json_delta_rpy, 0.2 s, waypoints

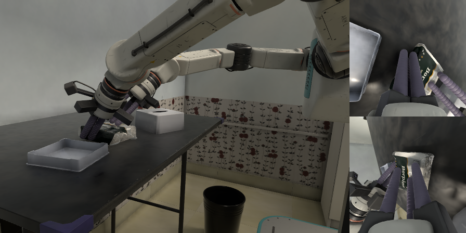R 660 434 801, 35 67 -66, 61 -70 -38, 30. L 672 528 772, 61 -9 -78, 59 -61 53, 8. Camera 191 1028 953, 40 -90 -18, -91 -42 4

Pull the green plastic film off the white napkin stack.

{"right": {"position": {"x": -1.2, "y": 5.5, "z": -9.5}, "rotation": {"roll": 0.0, "pitch": 0.3, "yaw": 0.2}}, "left": {"position": {"x": -0.1, "y": -1.6, "z": -6.6}, "rotation": {"roll": -0.2, "pitch": 0.3, "yaw": -0.2}, "grip": 0.00}}
